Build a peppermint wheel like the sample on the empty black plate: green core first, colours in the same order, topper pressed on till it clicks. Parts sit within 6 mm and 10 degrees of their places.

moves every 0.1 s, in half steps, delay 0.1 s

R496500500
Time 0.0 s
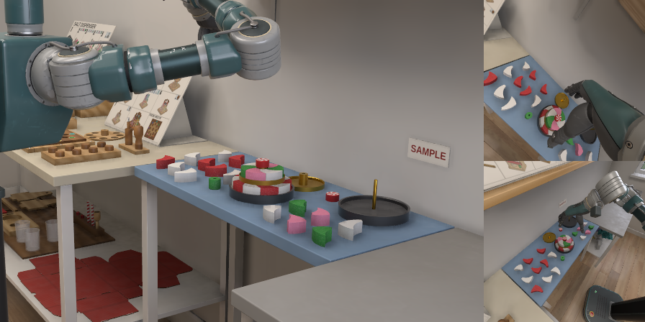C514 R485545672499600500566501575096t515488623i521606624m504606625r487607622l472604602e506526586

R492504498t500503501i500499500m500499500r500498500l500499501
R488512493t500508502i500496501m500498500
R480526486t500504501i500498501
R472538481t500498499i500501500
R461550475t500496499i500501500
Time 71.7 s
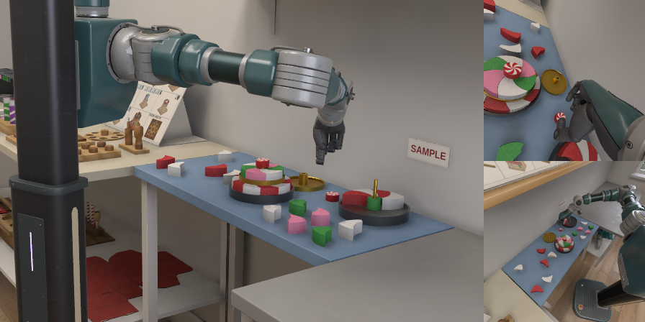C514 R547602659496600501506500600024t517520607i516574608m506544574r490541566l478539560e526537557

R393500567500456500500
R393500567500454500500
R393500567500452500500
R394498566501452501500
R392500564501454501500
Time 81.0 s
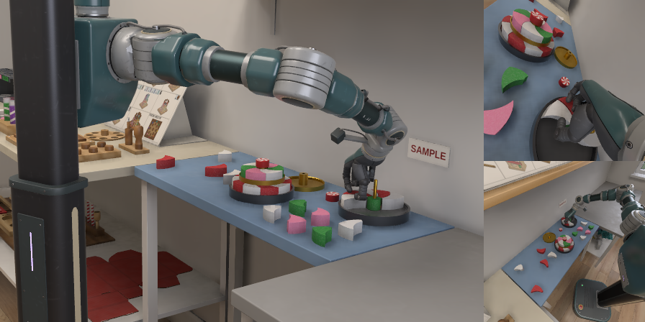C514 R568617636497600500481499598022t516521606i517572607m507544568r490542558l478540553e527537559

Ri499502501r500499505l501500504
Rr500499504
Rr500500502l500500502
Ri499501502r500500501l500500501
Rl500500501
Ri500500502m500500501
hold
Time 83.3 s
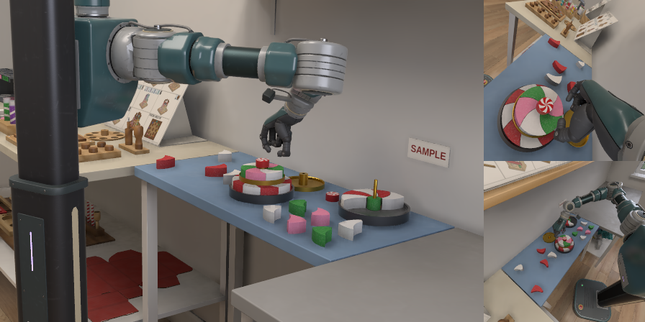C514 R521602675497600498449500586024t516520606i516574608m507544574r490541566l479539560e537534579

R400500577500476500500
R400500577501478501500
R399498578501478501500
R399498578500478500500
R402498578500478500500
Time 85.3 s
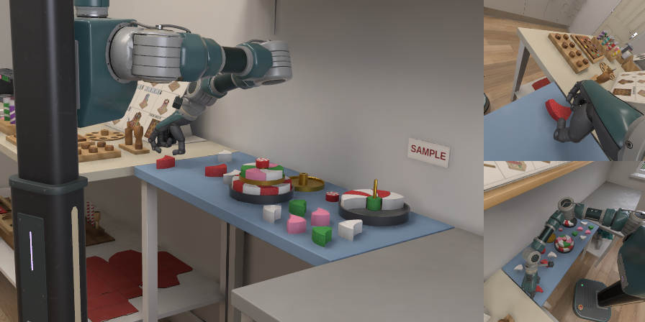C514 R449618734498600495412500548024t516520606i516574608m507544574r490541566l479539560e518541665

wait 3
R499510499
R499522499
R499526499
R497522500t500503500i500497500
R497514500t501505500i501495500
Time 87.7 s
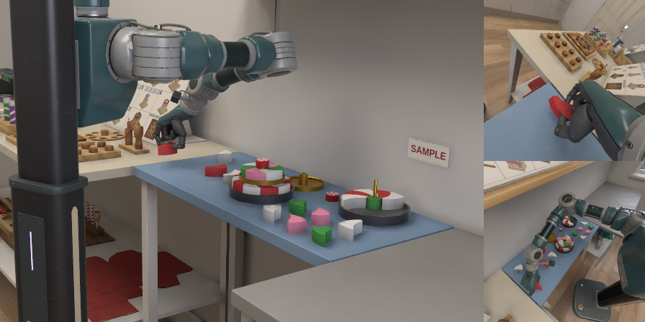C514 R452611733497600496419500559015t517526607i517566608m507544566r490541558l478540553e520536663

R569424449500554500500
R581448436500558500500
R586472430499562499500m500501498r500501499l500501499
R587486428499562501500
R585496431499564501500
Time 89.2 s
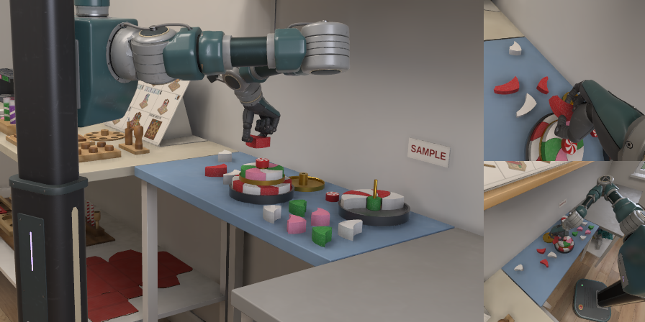C514 R513596683495600504566500575015t517526607i517566608m507545562r490542556l478542551e540526595

R570502429497564500500
R572502427497566500500
R573500426497566500500
R573500423497564500500
R573500420497564500500
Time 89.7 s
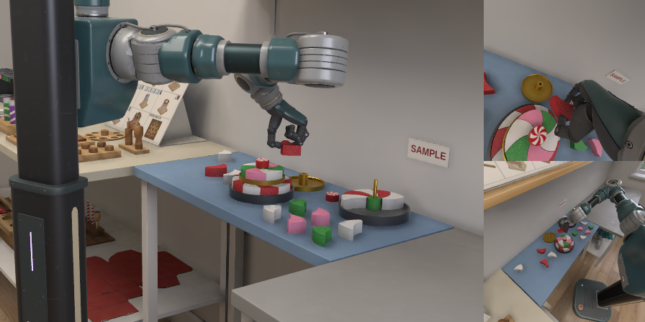C514 R532596665498600507597500526015t517526607i517566608m507545562r490542556l478542551e537531580

R576500417497564500500
R578502414497564500500
R581504414497562500500
R580508413497560500500
R578520414499556499500e479514467
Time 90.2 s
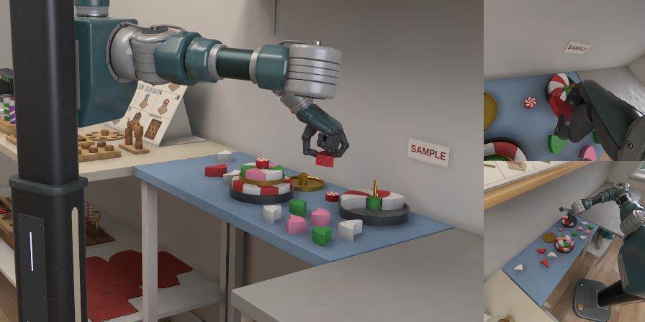C514 R553596643501600506595501470015t517526607i517566608m507545562r490542556l478542551e532534567

R572536422500550500500e483512477
R554548441500540500500e494506492
R531552463499530499500
R512546484499518499500
R503532494
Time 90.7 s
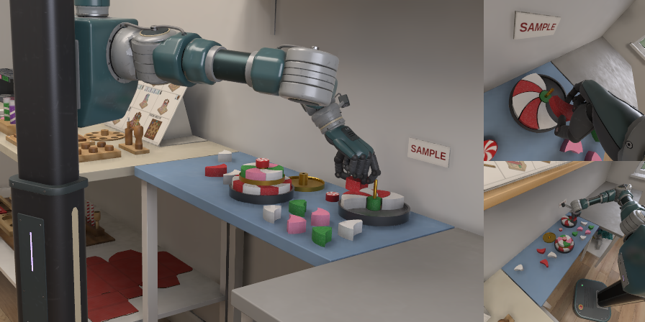C514 R568607627503600505578501437015t517526607i517566608m507545562r490542556l478542551e529536563

R499516499500502500500
R496506499
hold
hold
hold
R496504499501496499500
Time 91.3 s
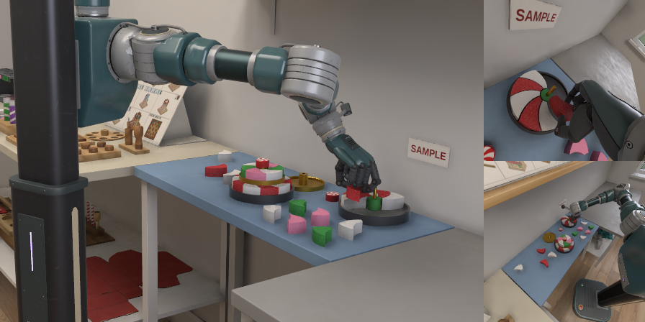C514 R568611627503600505576501436015t517526607i517566608m507545562r490542556l478542551e530536564

R493510499503492497500
R491514498
R496514499
R497518503500506500500
R496518504500510500500
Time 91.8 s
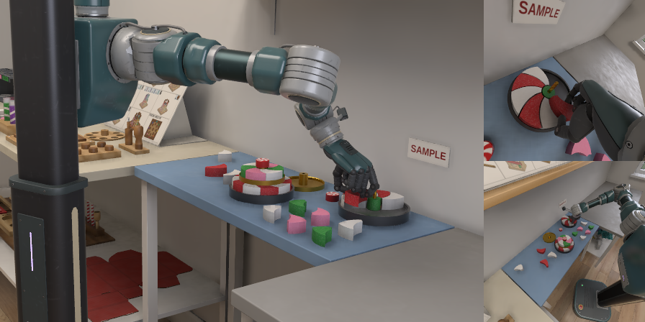C514 R567614626504600506578501438015t517526607i517566608m507545562r490542556l478542551e530536564

R495514506500510500500
R496508502500508500500t500506497i501493497r500501500
Rt500502499i500497499r500501500
Rt500499501i500500499r500499500
R497502500t500498501i500501500r500499500
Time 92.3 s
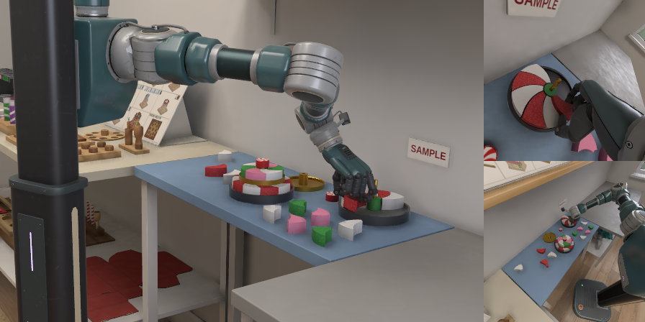C514 R567617627504600506574501433015t517526606i517567609m507545562r490543556l478542551e532535568

Rt500497501i500502500
Rt500496501i500502500
Rt500494501i500503499
Rt500493501
Rt500493501
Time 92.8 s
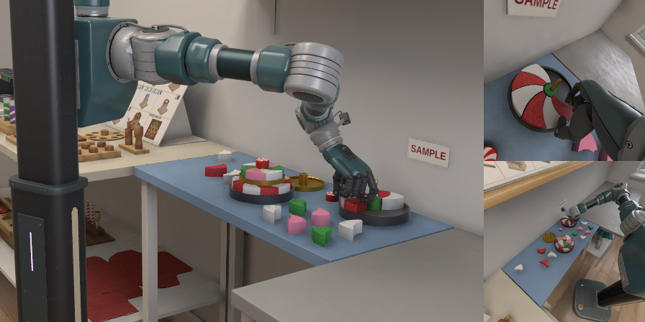C514 R567617627504600506574501433020t517523606i517570608m507545562r490542556l478542551e532535568

Ri500501500
Rt500496502
R496502499
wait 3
Rt500498502
hold
hold
R495492493
R494482483t499495501i499503500m500499503r500499502l500499501
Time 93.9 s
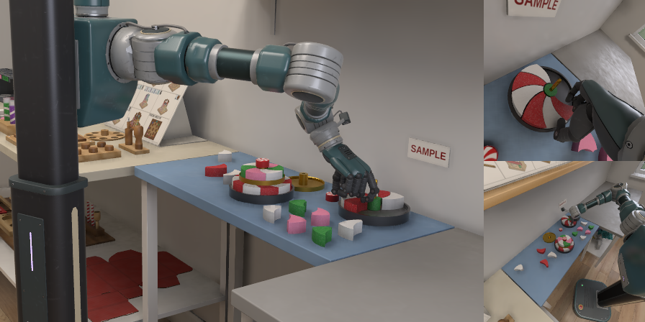C514 R567617628504600506574501433024t517520607i517572608m507545562r490542556l478542551e532535568

R487478458499498499500t499497500m500498507r500497503l501497503
R480482433499496499500t500501499m500498507r500499506l500499504
R475492409500494500500t500503499m500500506l500499503e437506412
R473500399499492501500t500503499m500501505r500500503l500501504e425500410
R478506409497492500500r500500502l501499504e429498424
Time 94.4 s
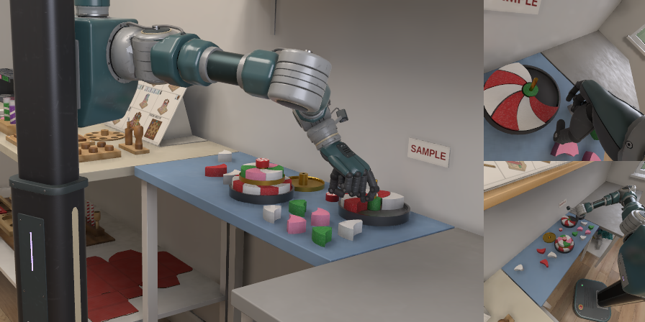C514 R564613615504600505576501435026t516518607i516575608m507543570r490540562l478540555e523537553

R481512431r500500502l501499504e442502445
R487518458500498500500m500500501r500500502e466496469
R493520480r500500502e487498488
R497514494
hold
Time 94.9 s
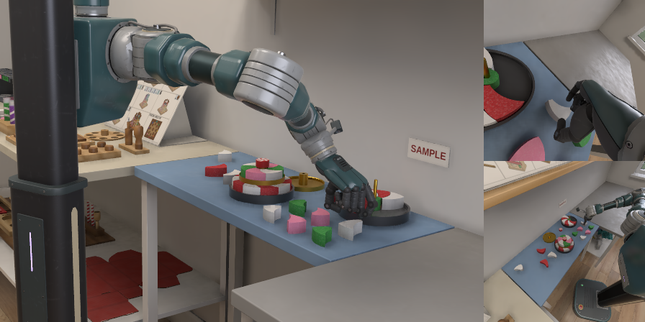C514 R560617598503600505578500438025t516520607i516575608m507544574r490540565l479539559e511537541

R499502501
hold
hold
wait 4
R500498503
hold
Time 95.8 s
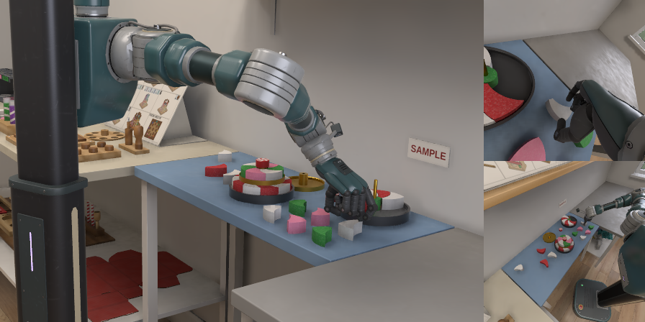C514 R560618598503600505578500438025t516520607i516575608m507544574r490540565l479539559e511537541

R499500501
hold
hold
R497508503497498500500
R497518503496498499500
R499522501
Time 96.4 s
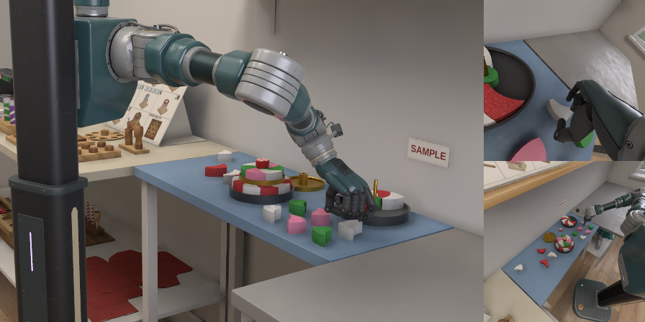C514 R560618599503600504579500438025t516520607i516575608m507544574r490540565l479539559e512537541

R499520499t500502500i500497500
R497516500t501504500i501495500
R499510501i501495500
R499504501i501495500
Rt500503500i500495500
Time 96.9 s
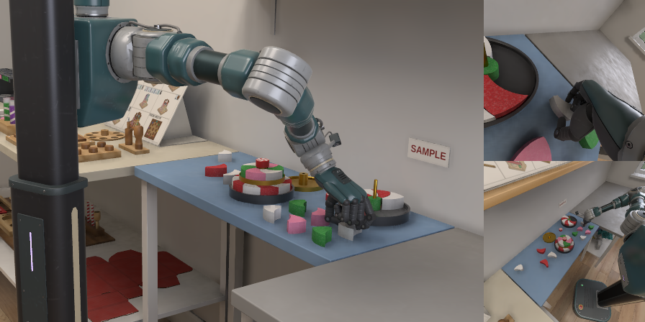C514 R560623599504600503579499439019t517523607i517570608m507544574r490540565l479539559e514536544

Ri500495500
Rt500503500i500495500
Rt500500499i500499499
Rt501503498i501496498m500500498r500500499l500500499
Rt500506497i501494496m500500497r500500497l501500497
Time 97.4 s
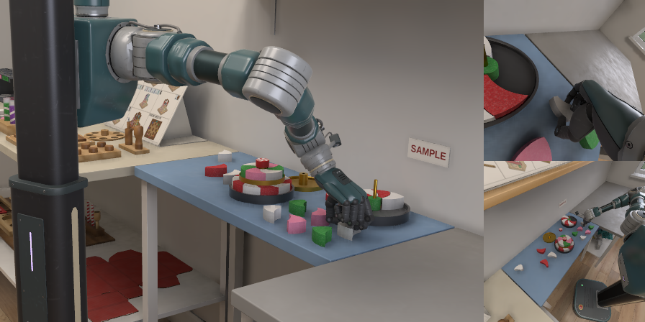C514 R560623599504600503579499439015t517525607i517566608m507544574r490540565l479539559e514536544

Rt500507498i501493497m500500497
R499498501t500508497i501491496m500500497r500500497l501501497
R499488501m500500497r500500497l500500497
R499472501500498500500i502490496m500500497
R500454506500488500500t500507497m500500497r500500497l500500498
